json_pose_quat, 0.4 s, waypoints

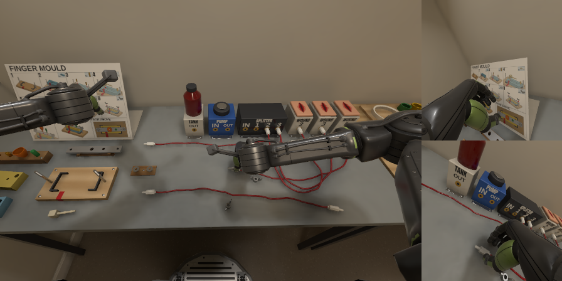R 436 -92 41, 0 8 -100, 98 -20 -1, 25, tips 15 27 125, 21 67 125, 4 67 125, -12 67 122, -27 69 110. L 536 365 220, 46 8 -89, -56 -75 -36, 25, tips 15 -27 124, 21 -66 125, 4 -67 125, -12 -67 121, -27 -69 109. Base. Head 0 50. Camera 100 1 576, 64 0 -77, 0 -100 0
{"right": {"position": [0.436, -0.092, 0.041], "rotation": [0.029, -0.775, -0.631, -0.025], "gripper": 0.025, "thumb": [0.015, 0.027, 0.125], "index": [0.021, 0.067, 0.125], "middle": [0.004, 0.067, 0.125], "ring": [-0.012, 0.067, 0.122], "little": [-0.027, 0.069, 0.110]}, "left": {"position": [0.536, 0.365, 0.220], "rotation": [0.119, -0.912, 0.333, -0.207], "gripper": 0.025, "thumb": [0.015, -0.027, 0.124], "index": [0.021, -0.066, 0.125], "middle": [0.004, -0.067, 0.125], "ring": [-0.012, -0.067, 0.121], "little": [-0.027, -0.069, 0.109]}, "base": [0.000, 0.000, 0.000], "head": [0.000, 0.871]}

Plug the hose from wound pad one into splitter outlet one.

{"right": {"position": [0.437, -0.091, 0.020], "rotation": [0.030, -0.774, -0.632, -0.026]}, "left": {"position": [0.536, 0.365, 0.219], "thumb": [0.015, -0.026, 0.124], "index": [0.021, -0.067, 0.125]}}
